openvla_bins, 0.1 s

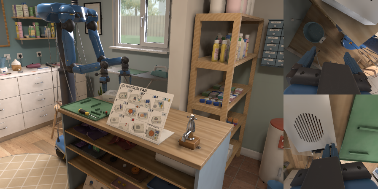R -331 -40 1926, -2 95 30, -32 28 -90, 7. L -165 -118 2145, -2 96 29, -100 -4 8, 94. Base. Camera 639, 2 -95 -30

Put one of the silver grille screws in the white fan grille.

128 131 128 128 128 128 0 128 128 128 128 128 128 255 128 128 128
